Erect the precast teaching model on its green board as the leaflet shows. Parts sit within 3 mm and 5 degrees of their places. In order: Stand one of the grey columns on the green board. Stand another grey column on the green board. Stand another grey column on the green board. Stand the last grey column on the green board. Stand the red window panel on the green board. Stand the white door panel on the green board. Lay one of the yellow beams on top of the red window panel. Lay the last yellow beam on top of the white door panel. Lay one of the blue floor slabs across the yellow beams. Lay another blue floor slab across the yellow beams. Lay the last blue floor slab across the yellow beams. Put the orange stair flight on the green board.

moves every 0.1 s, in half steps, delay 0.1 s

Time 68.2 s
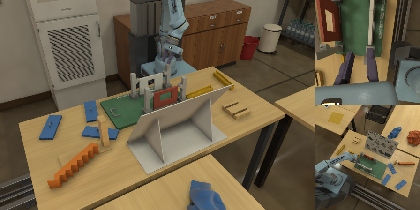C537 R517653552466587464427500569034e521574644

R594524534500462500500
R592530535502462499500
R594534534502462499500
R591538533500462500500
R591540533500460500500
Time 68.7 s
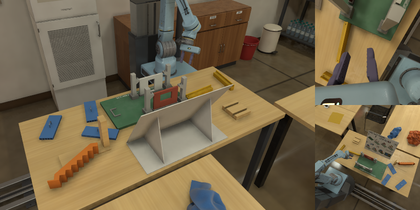C537 R546661563482587454406499535038e521574649

R592538535500460500500
R594538534500462500500
R593538532502462499500
R591538533502462499500
R592536535499462498500
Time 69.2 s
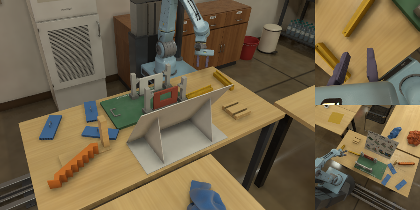C537 R571672573499587451400499499038e526575643

R594538534499460498500
R594538534500460500500
R591538533500462500500
R585538528501468497500
R573538519501478497500
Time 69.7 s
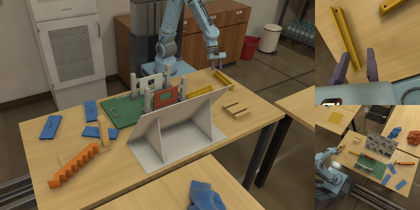C537 R593681582515587453405499468038e535576635

R548536504500488500500
R522530493
R506516491
hold
hold
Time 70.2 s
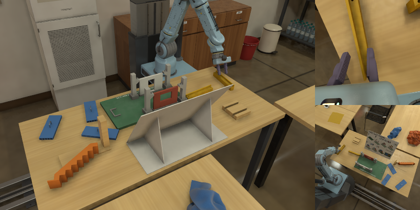C537 R602688582519587454408499461038e545579627

hold
hold
R503514491
R507530481502500499500
R510538479
R510534482499500498493
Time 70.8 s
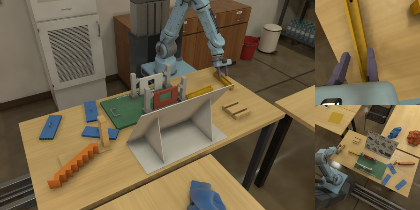C537 R603693580519587455408500461038e548581624

R510526486
R508520490500500500500
hold
R502502499
hold
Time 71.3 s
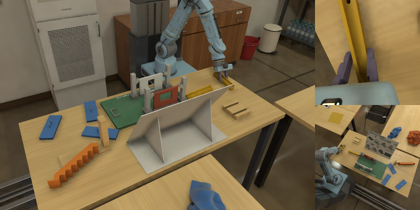C537 R605698577520587455408500461031e554584619

R502500499500500500481
hold
R500500500
hold
hold
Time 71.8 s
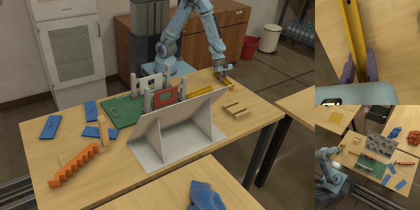C537 R605698577520587455408500461022e554584619

hold
R500496500
R500490500
R500480500
R500474500
R500478500
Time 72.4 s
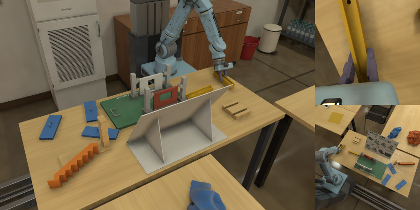C537 R605695577520587455408500461022e552583620

R500490500
R500496500
hold
hold
R497472499500502500500
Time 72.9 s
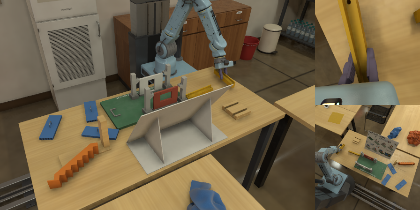C537 R605693577520587455408500461022e550582621

R492442496500506500500
R478418485500518500500
R464412471500530500500
R445418460500536500500
R432428451500538500500
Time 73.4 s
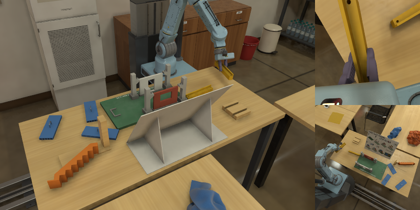C537 R597673571511587451402500480022e537577631

R425442444500538500500
R420452440500538500500
R416460438499538503500
R412464436499538503500
R412470436500538500500
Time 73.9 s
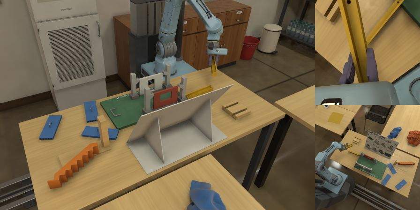C537 R578661556494587451401500511022e532576634

R412474436500538500500
R412474436498538501500
R412476436498538501500
R410474437498540501500
R412474436500540500500
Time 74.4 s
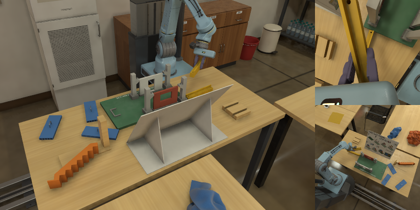C537 R554654539477587456411500546022e530576629

R413474437500538500500
R410476437501538502500
R413478437499538503500
R413484437498538501500
R417494442498534501500
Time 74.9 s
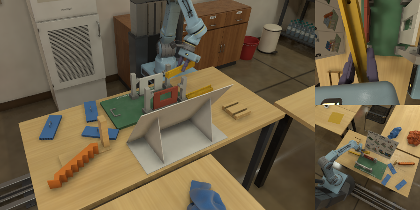C537 R530648521462587468434499575022e530580616

R425506449500528500500
R450522464500518500500
R472532480
R490532492498502501500
R499526498
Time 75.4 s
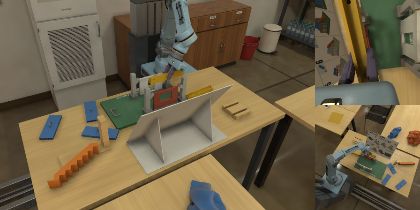C537 R516654511457587475448499586022e529585602

R503514501
R501504502
hold
hold
R501502502
R501508502
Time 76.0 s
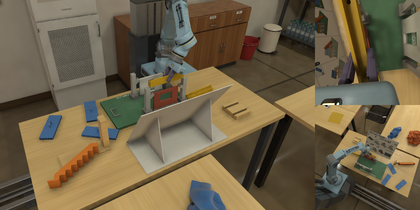C537 R516656511457587475448499586022e529585602

R501510502
R501510502
R500512500
R500518500
R500522500
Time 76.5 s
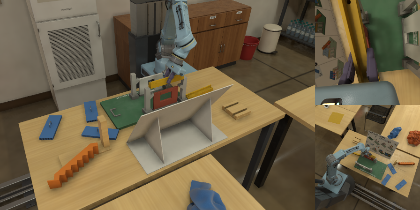C537 R516659511457587475448499586022e529586601

R500522500
R500522500
R500522500
R500518500
R500514500
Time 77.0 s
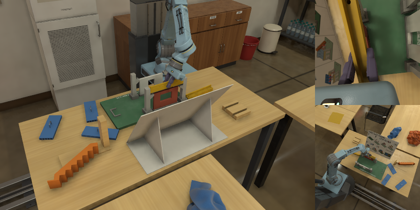C537 R516665511457587475448499586022e530587599

hold
hold
hold
R500500500501498502515
R500500500501498502511
R500502500500500500500
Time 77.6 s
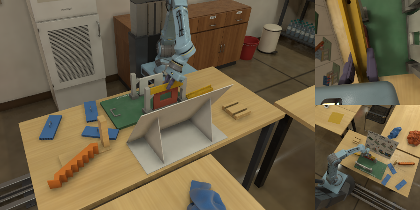C537 R516667511457587475448499585022e530587599

hold
hold
hold
R499498503
R502494506
R507482510
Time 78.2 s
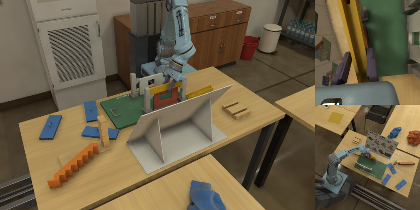C537 R516667512457587475448499585033e530587599

R515468512
R523456513
R528450517
R534458523
R542472527
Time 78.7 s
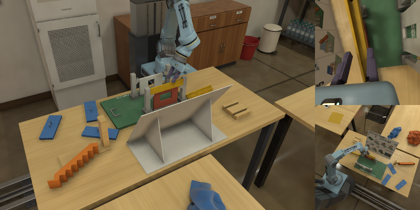C537 R522655516457587475448499585033e531584606

R561490539502498499500
R576500550
R585506559501498497500
R586512558502496496505
R586518558502496496500
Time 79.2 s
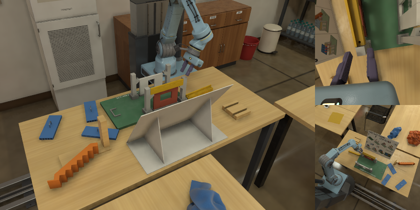C537 R542655530459588474446499584033e535581615

R586528558502498496500
R582538556502498496500
R575548551503496498500
R564564542503496498500
R554578534
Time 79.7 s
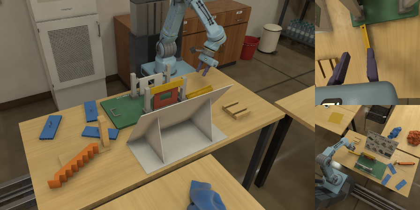C537 R562665544462589475443499582038e539581617

R537590524501498497500
R520590513501496497500
R507576503
R499552498
R497526499
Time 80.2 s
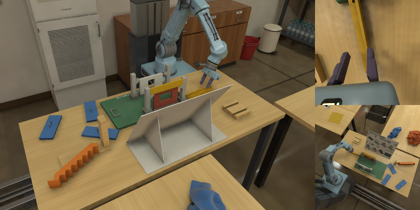C537 R569688548463590475442499581038e548586608

hold
hold
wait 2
R499500498
hold
R499500498
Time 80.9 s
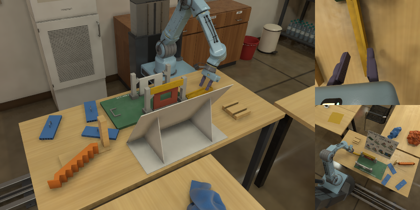C537 R568689548464590475442499581038e549587608

hold
hold
R495516496
R487532492501500497500
R485538488
R486534490500500500493
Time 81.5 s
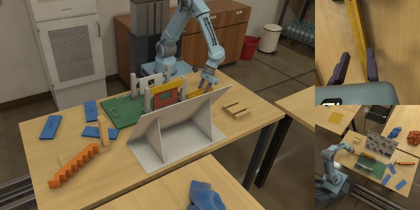C537 R566694546465590475442499581038e549588605

R492528491
R494520492
R497510495
hold
hold
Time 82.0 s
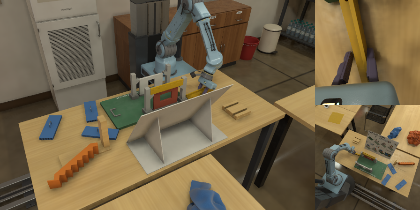C537 R565699545464590475442499581031e551590602

R500500500500500500481
hold
hold
hold
hold
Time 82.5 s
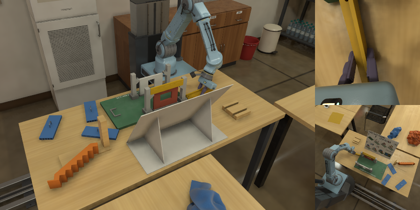C537 R565698545464590475442499581022e551590602

hold
R500496500
R500488500
R500480500
R500474500
R500478500
hold
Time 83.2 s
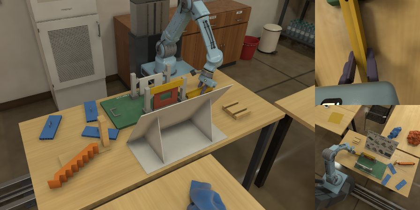C537 R565695544464590475442499581022e549589603

hold
hold
hold
R500472500
R500444500
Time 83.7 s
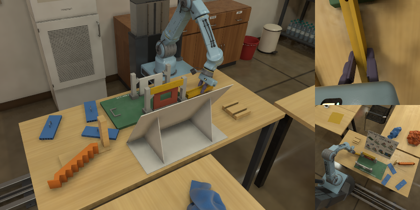C537 R565692544464590475442499581022e548588605

R492418503500502500500
R486406504
R475400509500504500500
R462406515
R445422522
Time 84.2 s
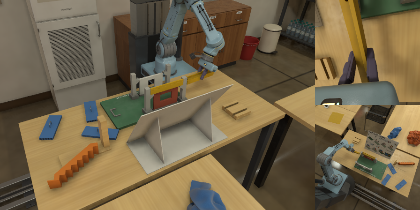C537 R561670546464590476443500582022e540582615

R430436529498504501500
R418458532
R409474533
R403482523500502500500
R398482509500504500500
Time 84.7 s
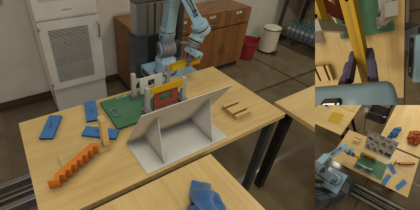C537 R537656554463590476445500584022e526575635

R399482495
R398482483500504500500
R400484475
R405484469498502501500
R411486467498502501500
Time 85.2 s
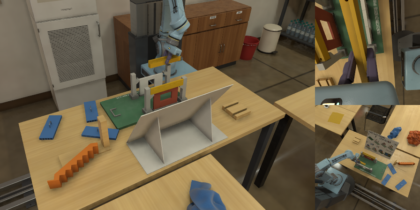C537 R509652549463590477447500585022e522575637

R423492467
R446506476
R472516487
R489522495
R497520499
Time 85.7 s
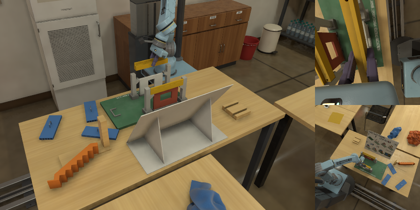C537 R497653543462590477448500585022e521576632

R500512500
hold
hold
hold
R501504502
R502508503502502499500
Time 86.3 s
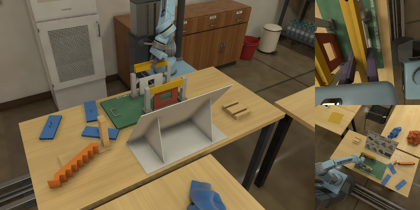C537 R497656543462590477448500585022e522576630

R502510503
R501510502
R498514501
R500518500
R500520500
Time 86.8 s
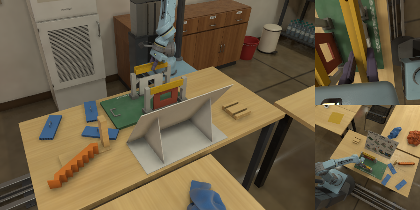C537 R497660544462590478449500586022e522576629

R500520500
R500522500
R500524500
R500520500
R500512500
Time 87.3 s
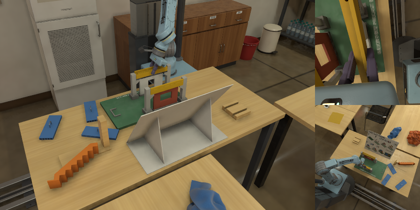C537 R497665543462590478449500586022e522577626

R500506500
hold
hold
hold
R500500500500500500515
R500500500500500500511
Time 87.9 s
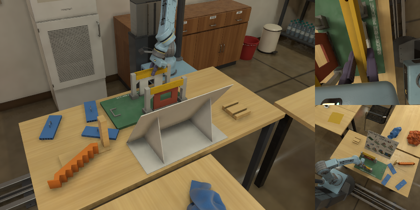C537 R497667543462590478449500586022e522577625

hold
hold
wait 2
R499500503
R499496506
R506482508
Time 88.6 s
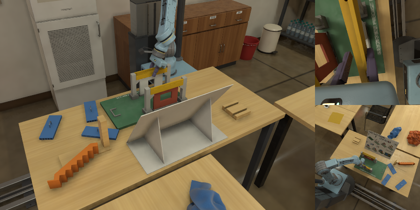C537 R497667544462590478449500586033e522577625

R513468508
R518456510
R519452511
R512462507
R496476498
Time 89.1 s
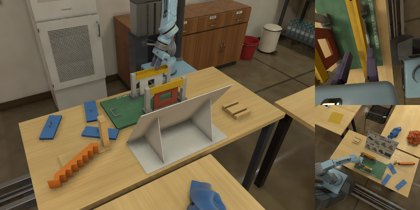C537 R501656547462590477448500586033e522575633

R470488484
R445494471500504500500
R425502459498506501500
R413506452499506503511
R408506448499506503500
